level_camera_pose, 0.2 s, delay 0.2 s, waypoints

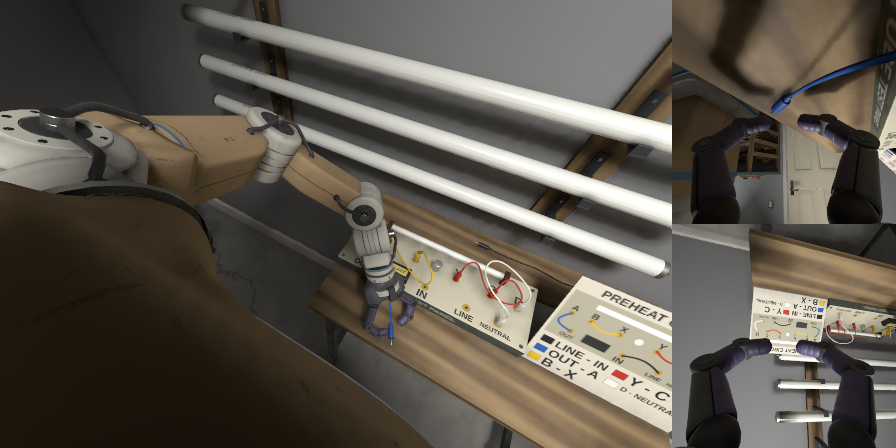R 477 437 -99, 23 77 60, -93 0 36, 25, tips 0 -21 130, 0 21 131. L 129 664 203, 26 83 -50, 89 0 46, 28, tips 0 23 130, 0 -22 131. Base. Head 46 53. Camera 1448, 0 80 60, 100 0 0
R619609225523577560407500536025t500500500i500500500 L532666301526583450589500546028t500500500i500500500 B500500500 E500500

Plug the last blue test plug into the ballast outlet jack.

R620609225524576560407500537025 L532670301528582449587500548028 B500500499
